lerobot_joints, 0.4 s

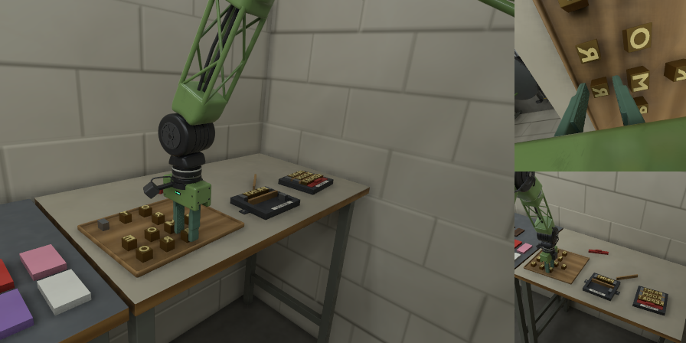R joints -9 59 94 -1 27 -84, 913 134 17, 0 0 -100, 100 5 0, 40. Torso joints 816. Base. Camera 370 531 395, 62 -72 -30, -74 -67 8
{"j1.pos": -9.0, "j2.pos": 59.2, "j3.pos": 94.3, "j4.pos": -0.6, "j5.pos": 26.6, "j6.pos": -83.6, "grip.pos": 39, "t1.pos": 815.7, "forward.pos": 0.0, "left.pos": 0.0, "turn_left.pos": 0.0}

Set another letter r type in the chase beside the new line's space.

{"j1.pos": -9.0, "j2.pos": 59.2, "j3.pos": 94.3, "j4.pos": -0.6, "j5.pos": 26.6, "j6.pos": -83.6, "grip.pos": 14, "t1.pos": 815.6, "forward.pos": 0.1, "left.pos": 0.1, "turn_left.pos": 0.0}
